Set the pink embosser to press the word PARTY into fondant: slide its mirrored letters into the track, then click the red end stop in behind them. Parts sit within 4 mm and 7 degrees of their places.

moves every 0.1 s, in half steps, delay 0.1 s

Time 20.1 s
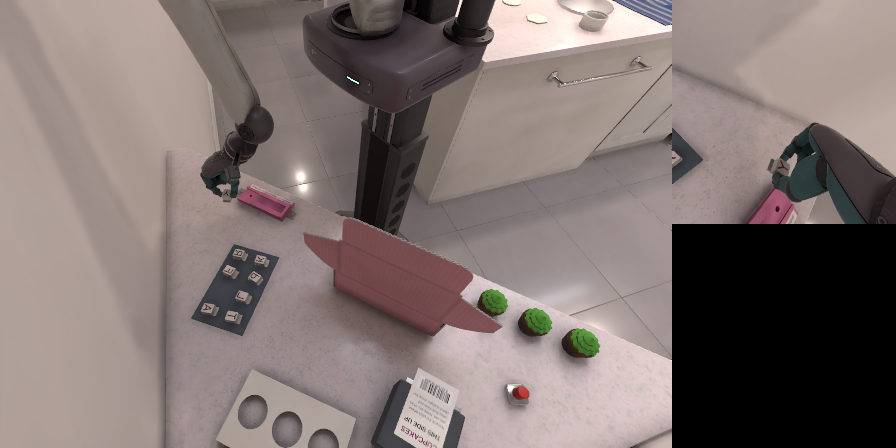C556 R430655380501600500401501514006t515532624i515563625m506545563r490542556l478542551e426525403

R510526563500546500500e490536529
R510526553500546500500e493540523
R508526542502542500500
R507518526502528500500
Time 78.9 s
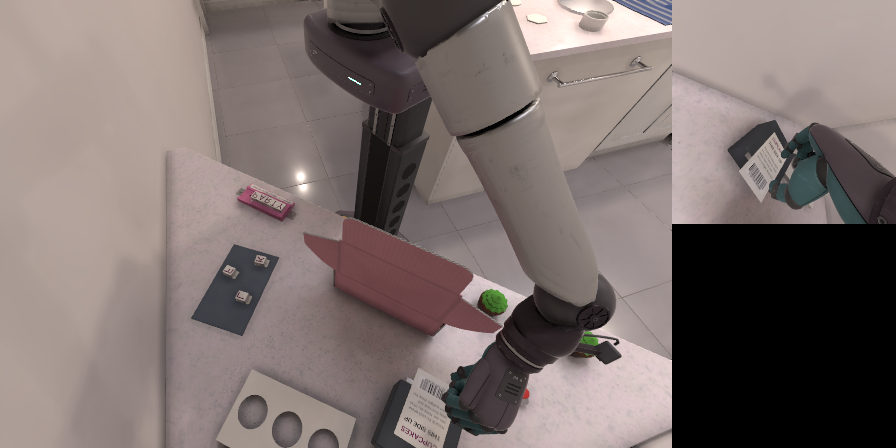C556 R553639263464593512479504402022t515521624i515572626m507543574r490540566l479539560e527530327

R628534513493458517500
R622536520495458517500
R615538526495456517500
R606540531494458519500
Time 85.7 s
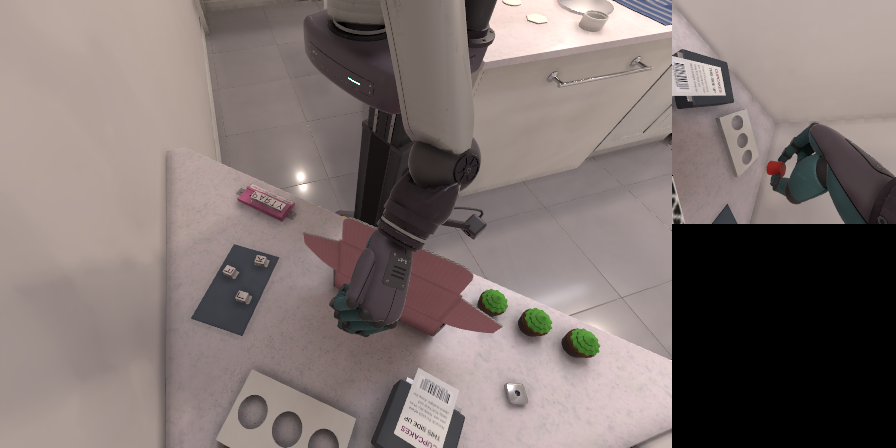C556 R495607290443582501498500400008t516529624i516560626m507545563r490543556l478542551e500484348

R397508582500510500500
R400514584500510500500e447492520
R403520589502510502500e442498517
R407526592502510502500
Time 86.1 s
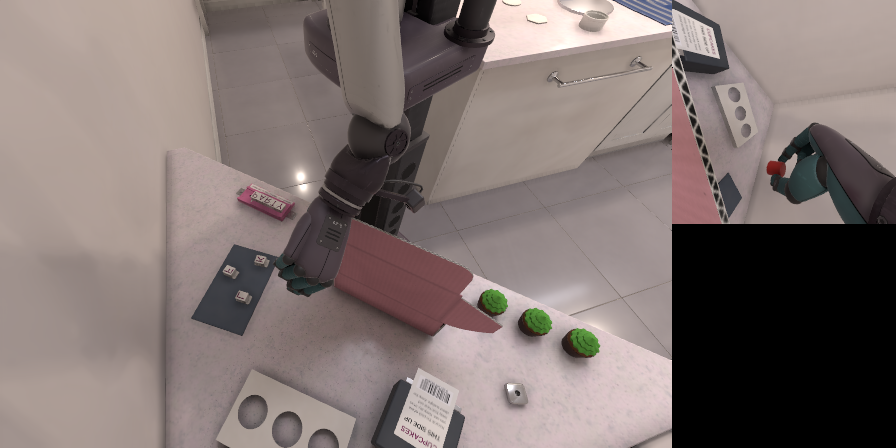C556 R480609303443582504493500400008t516529624i516560626m507545563r490543556l478542551e490482353

R414532595500508500500
R420534599500508500500
R423538601500508500500
R429544602500508500500
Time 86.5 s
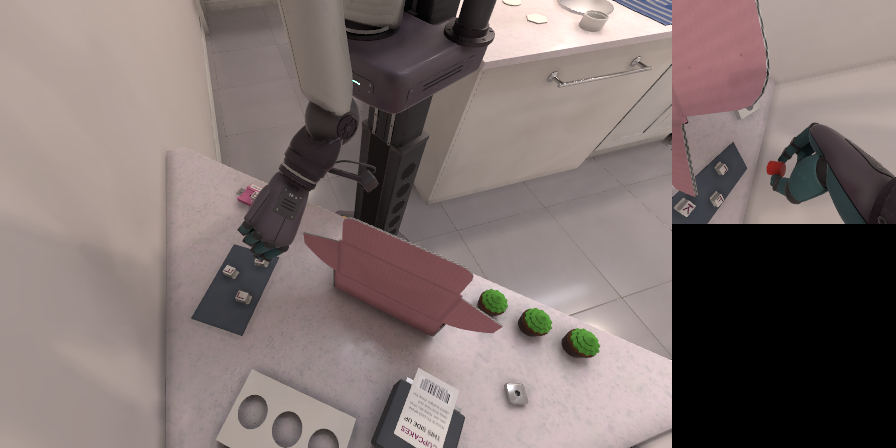C556 R465615320443582507488500401008t516529624i516560626m507545563r490543556l478542551e480485355

R433548603500508500500
R439552606500510500500e418558504
R445554607500510500500
R448558608500508500500
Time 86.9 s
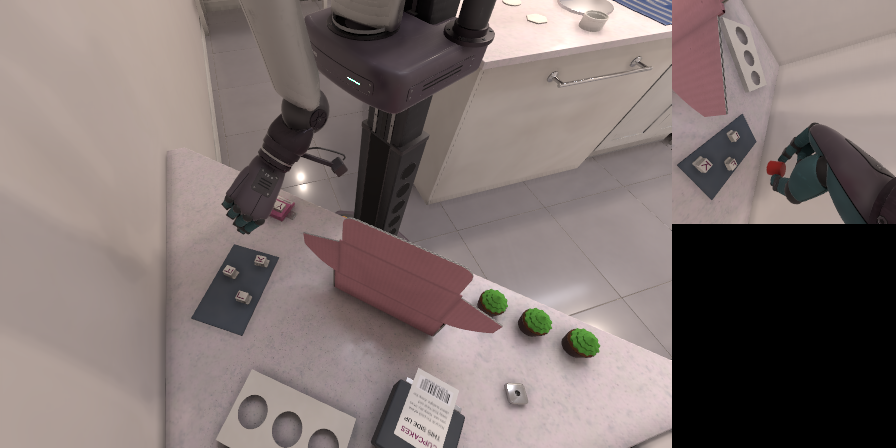C556 R452626341444582511481500402008t516529624i516560626m507545563r490543556l478542551e466495355

R452560609500508500500
R457564608500508500500
R463566609500508500500
R466568610500508500500
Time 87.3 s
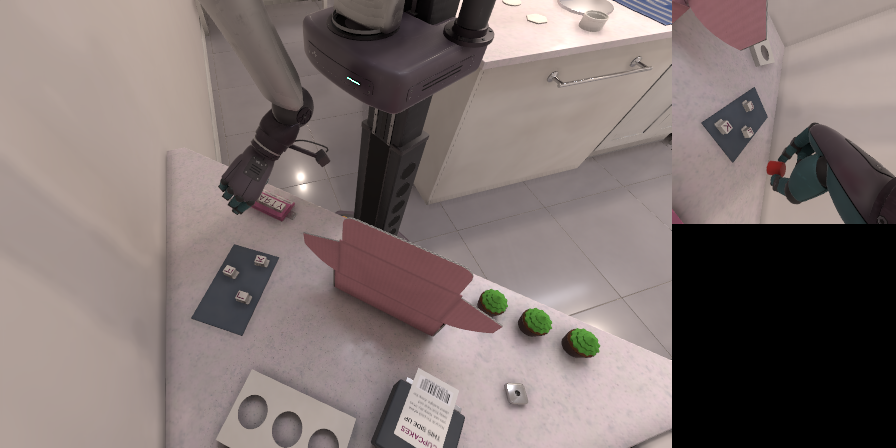C556 R445636357444582513477500403008t516529624i516560626m507545563r490543556l478542551e451511357

R471568608500508500500e430610535
R473570609500508502500e433612542
R477572608500508502500
R480572602500506500500
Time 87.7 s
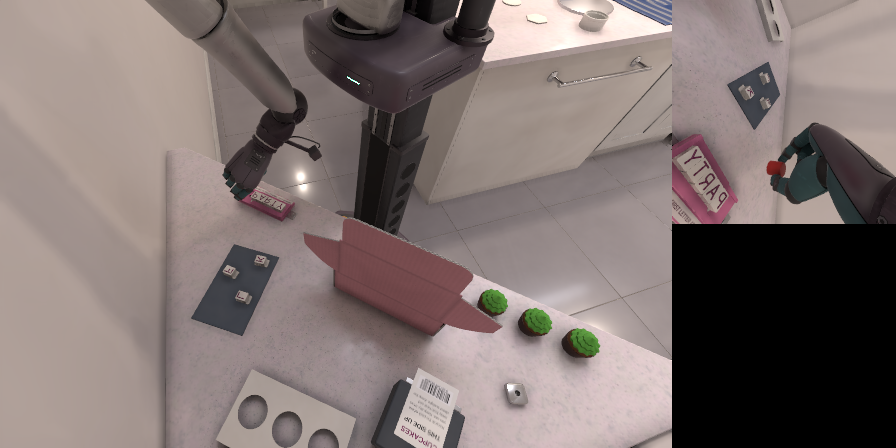C556 R440650379445582516472500404008t516529624i516560626m507545563r490543556l478542551e439531364

R488564583500506500500
R492548562
R497528536
R499512516
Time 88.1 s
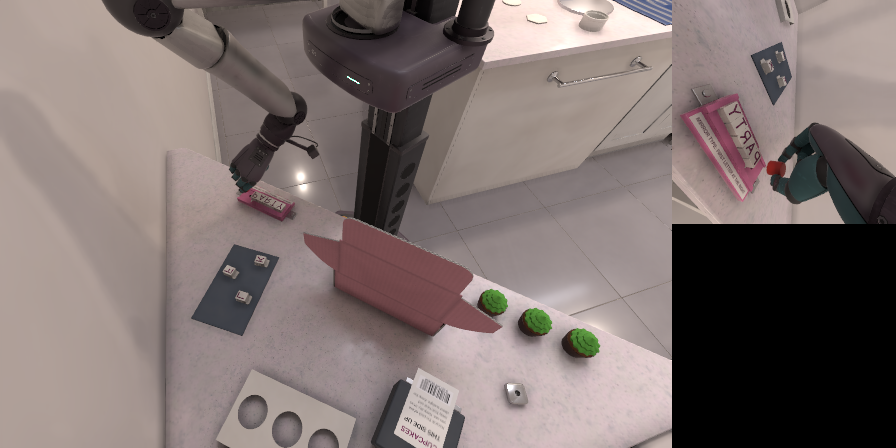C556 R438658388445582517470500405008t516529624i516560626m507545563r490543556l478542551e435544370

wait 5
R502498500
hold
hold
R502500500
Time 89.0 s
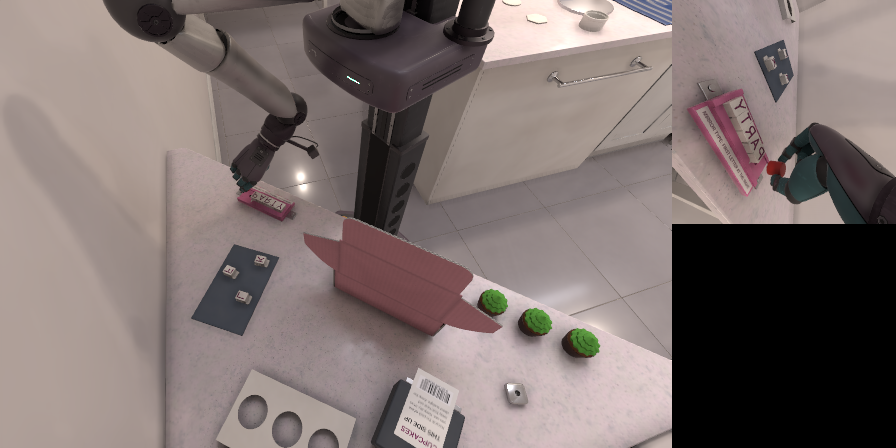C556 R438659389445582517470500405008t516529624i516560626m507545563r490543556l478542551e435545370

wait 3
R504506501
R506514499
R509520498
R507522497
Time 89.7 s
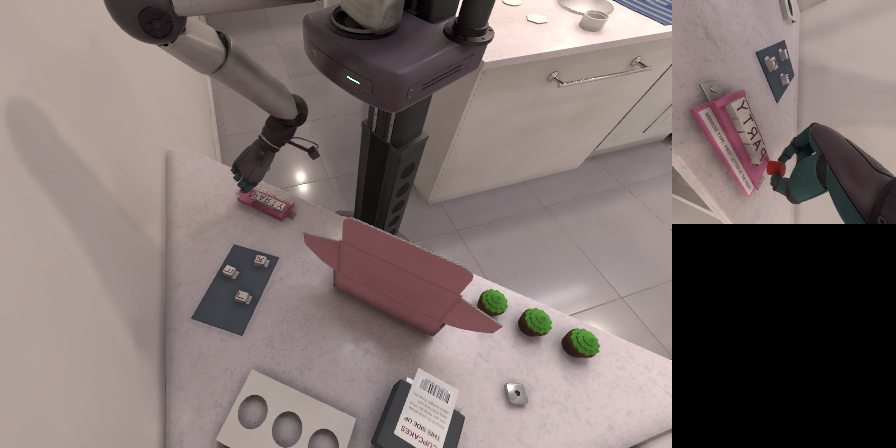C556 R439660388445582517470500405008t516529624i516560626m507545563r490543556l478542551e435547370

R504520499
R504516501
R502512500
R502510502
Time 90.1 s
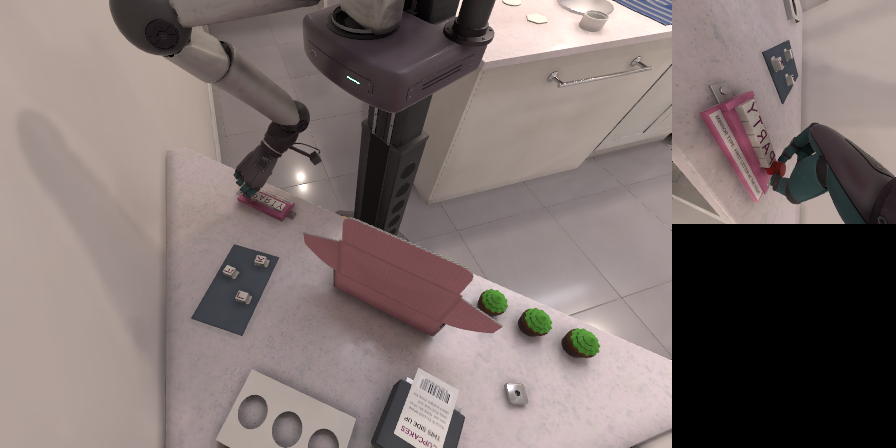C556 R440664388445582517470500405008t516529624i516560626m507545563r490543556l478542551e435550370

R502508502
R502506502
hold
hold
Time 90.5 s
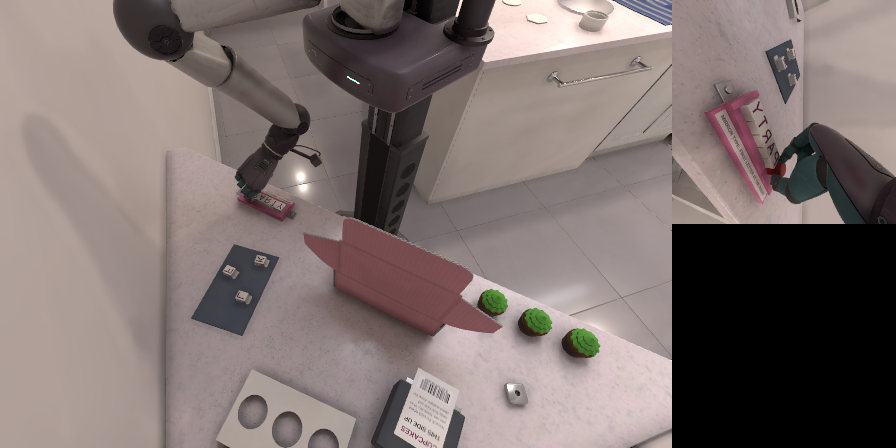C556 R440665388445582517470500405008t516529624i516560626m507545563r490543556l478542551e435551371

Rt501507498i500493498
Rt501502500i500498500
Rt500499500i500501500
Rt500497500i500503500
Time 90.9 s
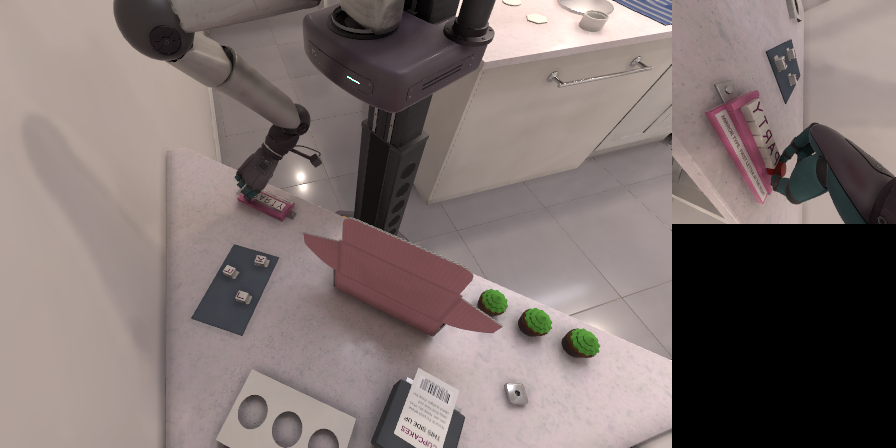C556 R440665388445582517470500405009t515529625i516561626m507545563r490543556l478542551e435551371

Rt500495500i500505500
Rt500493500i500509500m500501503r500498504l500499501
Rt500497500i500507500m500499504r500499503l501498505
Rm500500506r500498507l500499504
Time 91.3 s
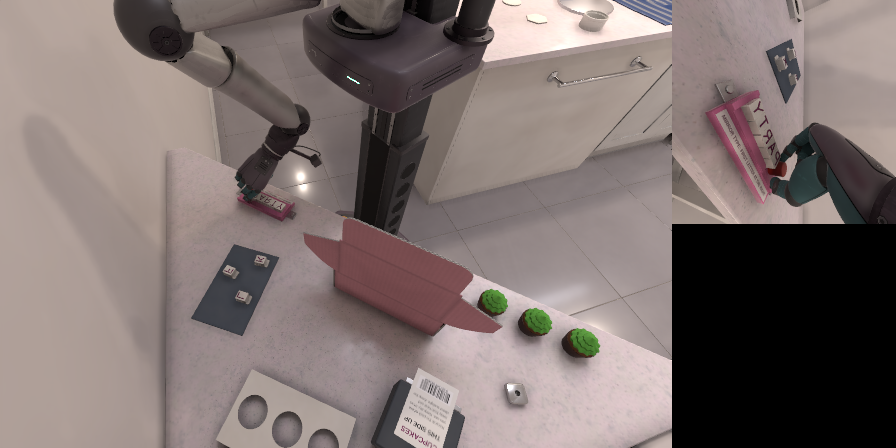C556 R440665388445582517470500405018t515523625i516568626m507545564r490542558l478541552e435552371

Ri499501500m499500506r500500504l500499503
Rm499500506r500500504l500500502
R502496500m500500502r500500502
R502480502498500498500m500500502r500500502l501500502
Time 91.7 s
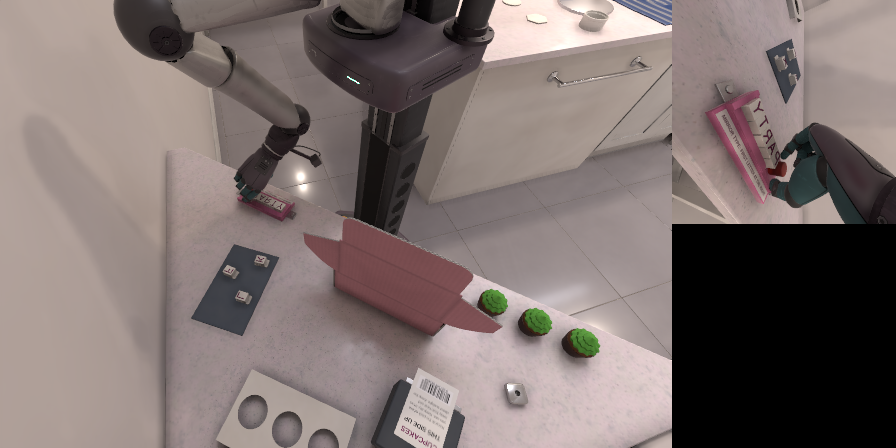C556 R440665388445582517470500405019t515523624i515571626m506544572r490541563l478540556e435551371

R501464504495500493500m500500502r500500502
R500462510489500482500r500500502l500500502
R499472514485498471500r500499501
R499484518483498464500r500499501
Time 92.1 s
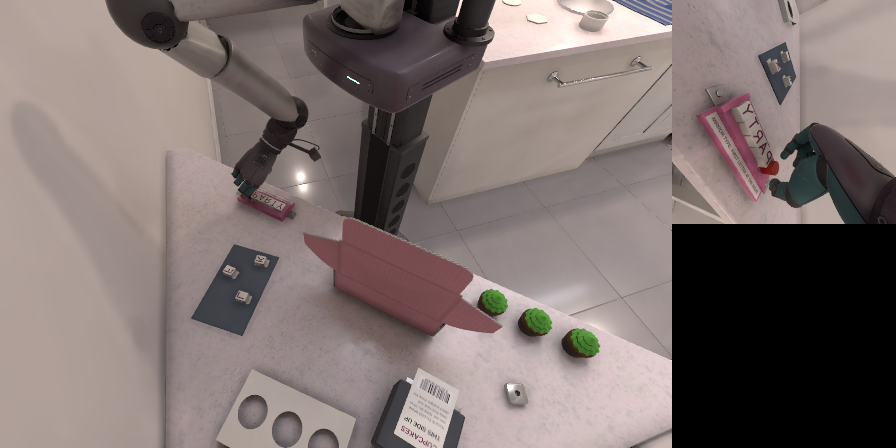C556 R440660389451586514470498405019t515523624i515571626m506544573r490541565l478540558e433544373

R498490520481498462500m500500501
R498494520479498459500l501499501
R498498520479498459500
R498500520479498459500
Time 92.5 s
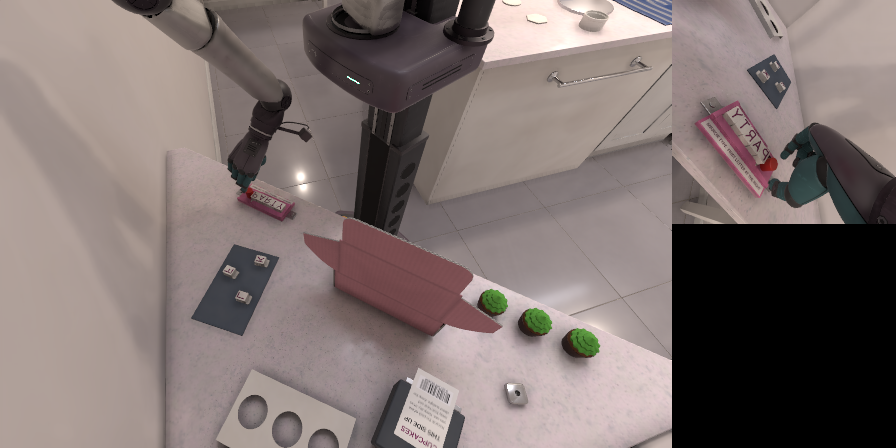C556 R440659391472596502470494405019t515523624i515571626m506544574r490540566l479539559e430537381

R499502518481498462500
R499508514485498471500
R502516513490498480500
R503522507
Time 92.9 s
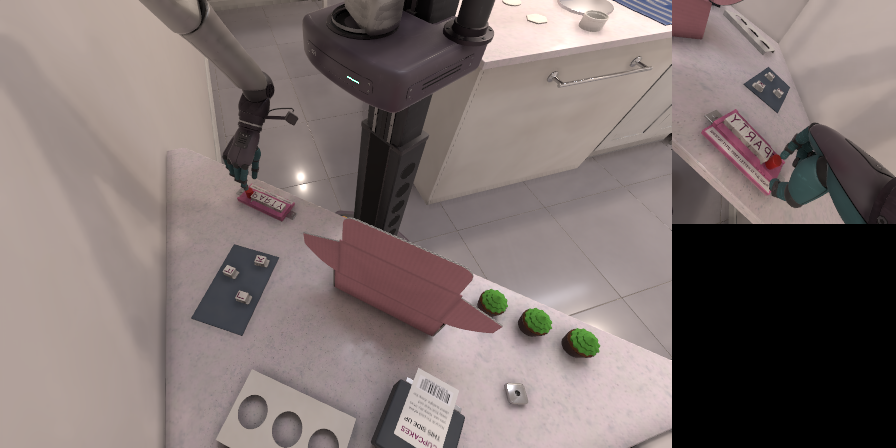C556 R441660394493599492470490405019t515523624i515571626m506544574r490540566l479539560e428537387

R502524502497500495500
R502528502500500498500
R502532502i500498500
R502532502
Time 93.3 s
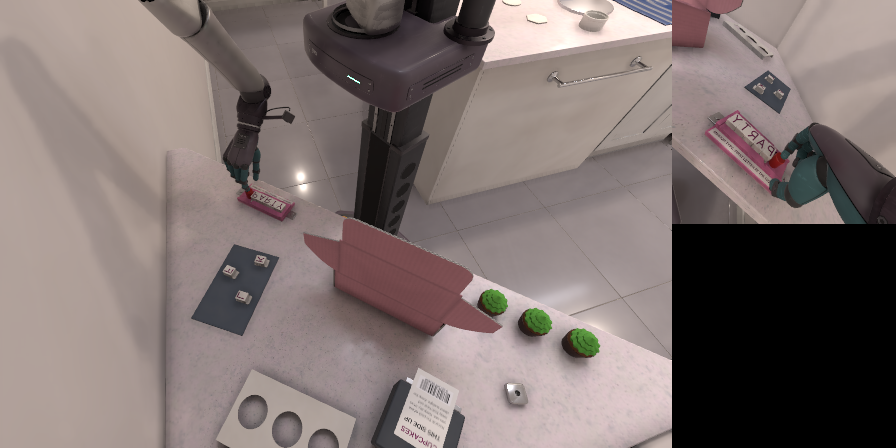C556 R441662394496599487470487406019t515523624i515571625m506544574r490540566l479539560e427539389

hold
hold
R502516502i501498501
R502502500511500498500
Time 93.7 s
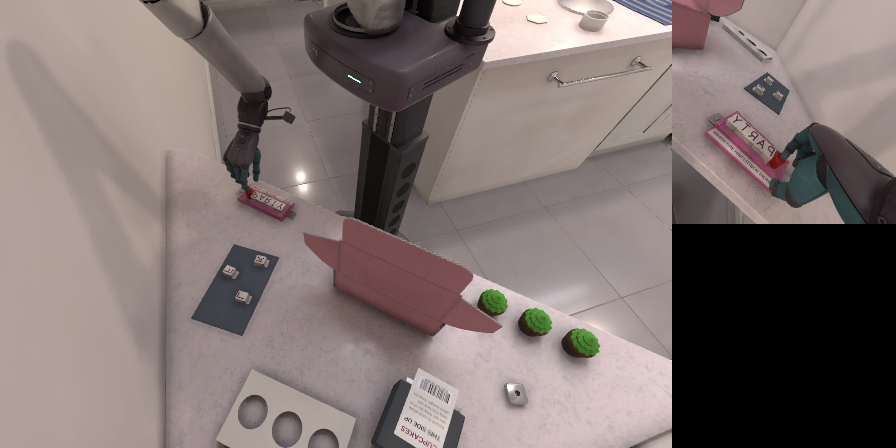C556 R441662394496599486470485406019t515523624i515571625m506544574r490540566l479539560e427540390

R498490489515500497500
R496484479517500495500
R494490468519500496500
R494504468517500495500i499500500
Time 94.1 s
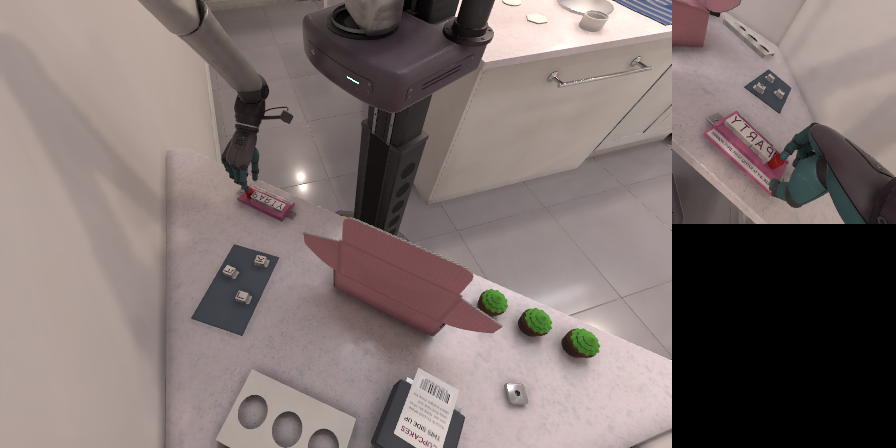C556 R440661392498600493470493405018t515523624i516569626m506544574r490540566l479539560e429534384

R494520478i500501500
R498528491506500499500
R500522500i500501500
hold
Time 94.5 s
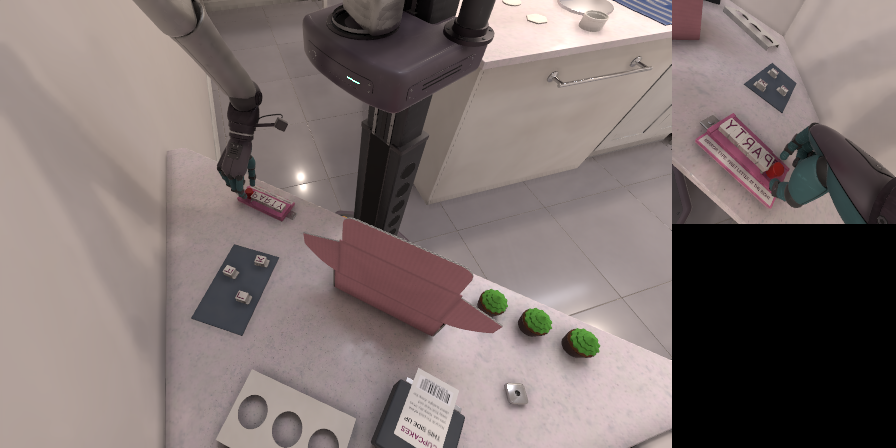C556 R439664389500600500470500405019t515523624i516570626m506544574r490540566l479539560e431535380

hold
hold
Rt500505500i500494500
hold
Rt500505500i500494500
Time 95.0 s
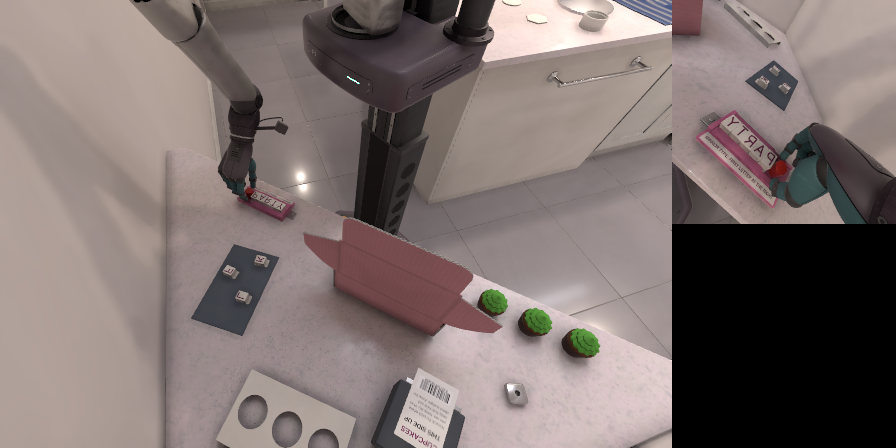C556 R439665388500600500470500405015t515525625i515568626m506544574r490540566l479539560e431535380

Rt499505500i500494500
Rt499504500i500494500
Rt499504500
Rt501503499i501495498m500500499
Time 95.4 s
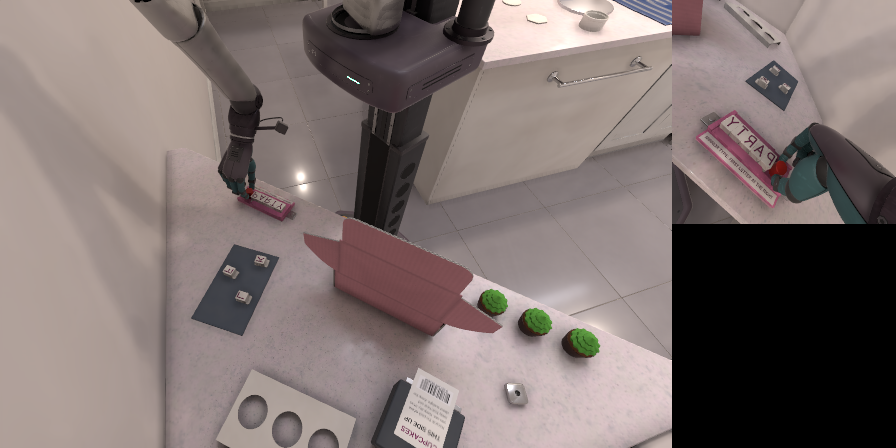C556 R439665388500600500470500405008t515530625i515562627m506544574r490540566l479539560e431535380

Rm500500498r500500498l500501498
Rm500500497r500500497
R502498502t500503499
R502494502
R502492500
R502490500
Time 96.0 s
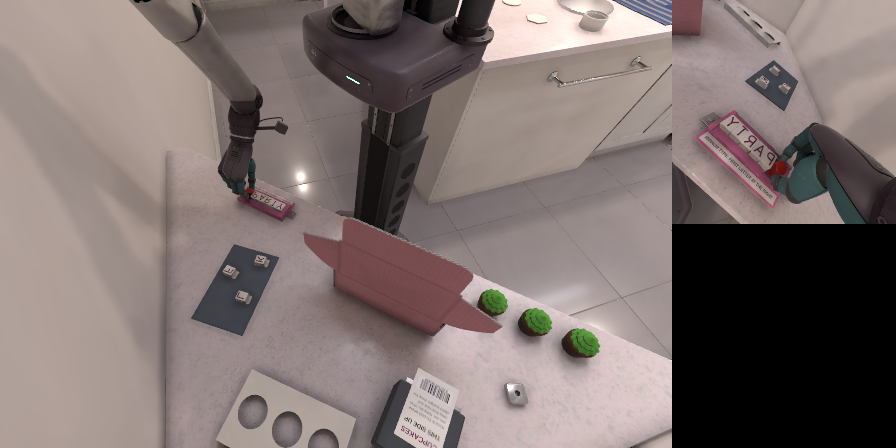C556 R439664388500600500470500405008t515530624i516562626m506544572r490540563l479540558e431535380

hold
hold
hold
Rt500502499i500497499m500500499l500500499
Rt500501500i500499500
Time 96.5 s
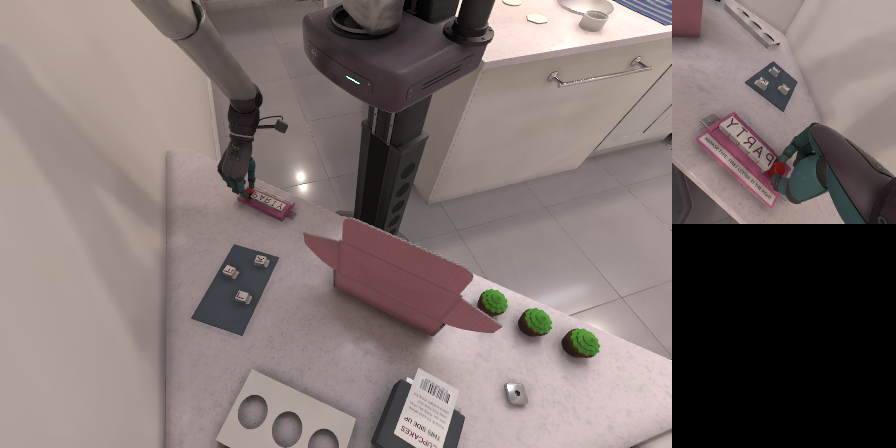C556 R439664388500600500470500405010t515529624i516563626m506544571r490540563l478540557e431534380

Rt500499500i500501500m500500501l500500501
Rt500497500i500503500m500500501l500500501
Rt500495500i500505500
Rt500487500i500515500m500500501r500500501l500500501
Rt500489500r500500502
Ri499509500m500500501
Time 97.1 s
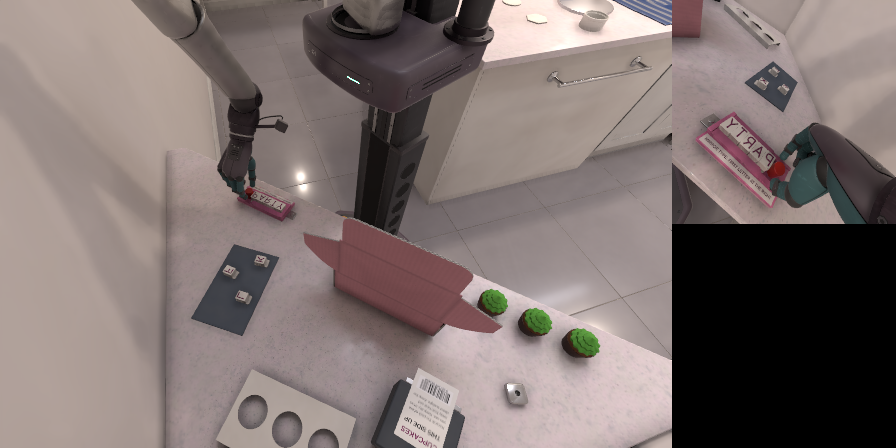C556 R439663388500600500470500405026t515519624i516575626m506544573r490540564l478540559e431534380

Rm500499501r500500502
Rm500499501l501499501
hold
Rm500500501
R502496502
R502482502500498502500
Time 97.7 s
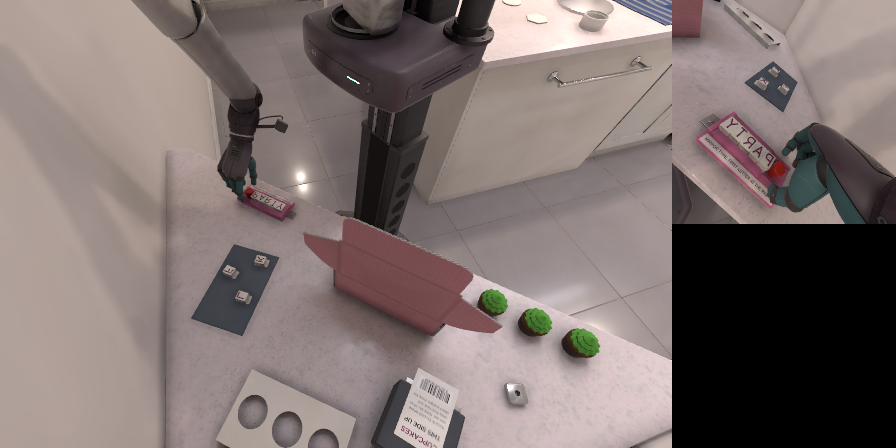C556 R439663388500600500470500405030t515516624i515578626m506543574r490540566l479539560e431534380

R504466503501496506500
R508456510501488515500
R515454517503480525500
R521456529502474531500
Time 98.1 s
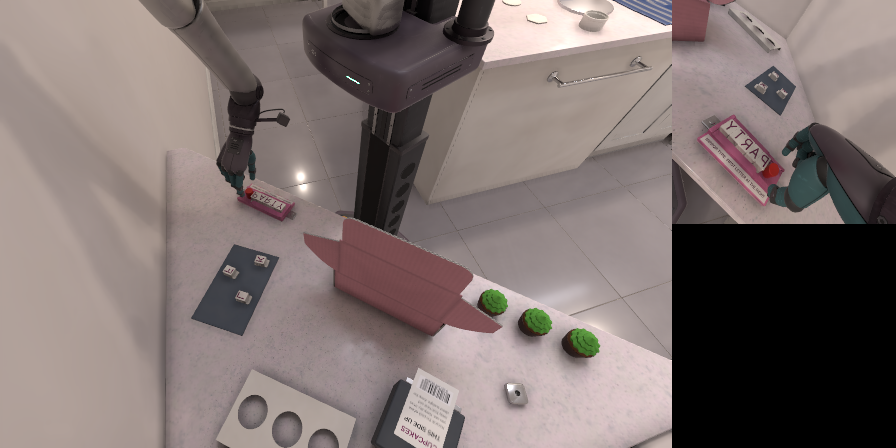C556 R440657390492600500476498403030t515516624i515578626m506543574r490540566l479539560e432529378

R524460533504472533500
R523462539503472535500
R525464539503472535500
R525462539501472535500
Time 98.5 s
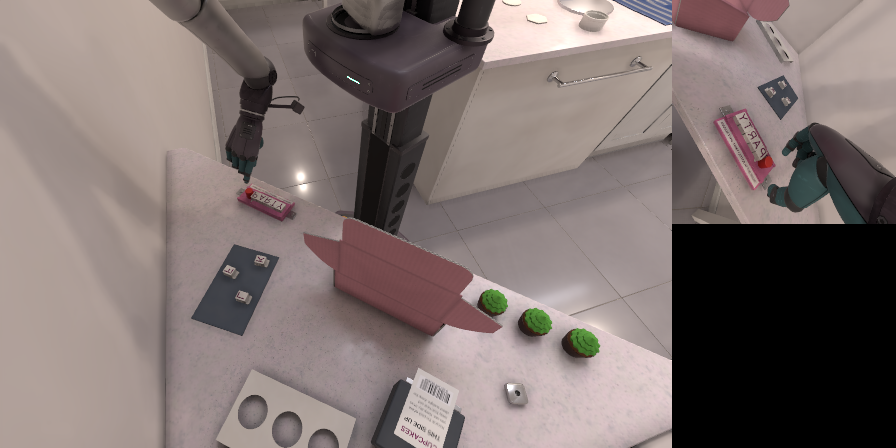C556 R444649397468595499496497400030t515516624i515578626m506543574r490540566l479539560e432530379

R524460535502472533500
R521460530502476531500
R516466523503478527500
R511478514502486519500
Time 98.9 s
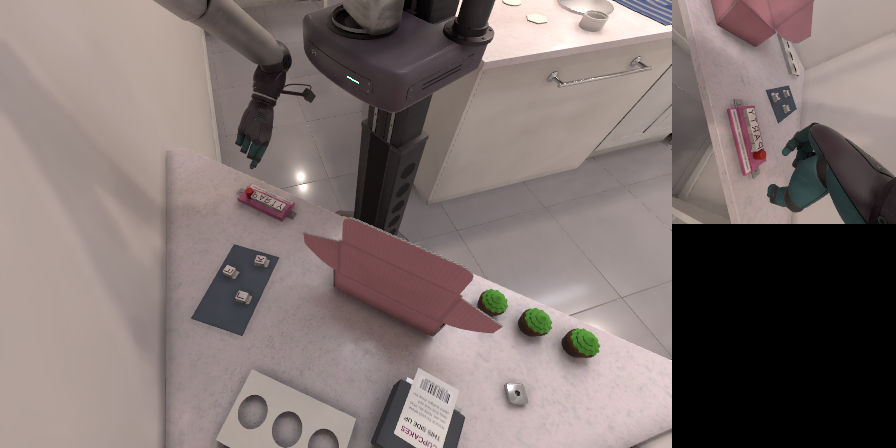C556 R446642401454588495510499400030t515516624i515578626m506543574r490540566l479539560e430533381

hold
hold
hold
hold
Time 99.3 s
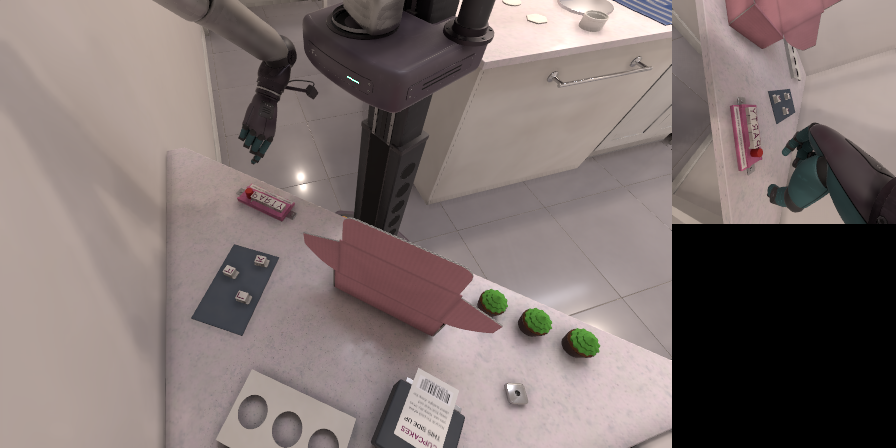C556 R447641402450586494513500401030t515516624i515578626m506543574r490540566l479539560e430534381

hold
hold
R502500502
hold
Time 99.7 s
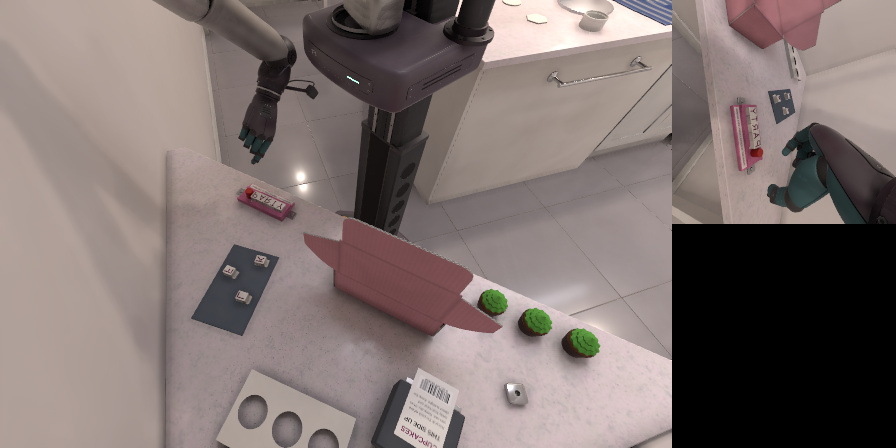C556 R447641402450587494513500401030t515516624i515578626m506543574r490540566l479539560e430534381

hold
hold
hold
hold
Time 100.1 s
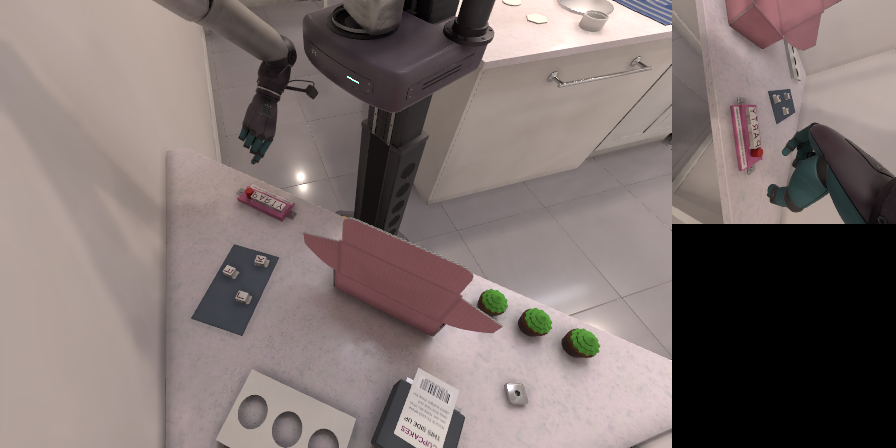C556 R447641402450587494513500401030t515516624i515578626m506543574r490540566l479539560e430534381

done
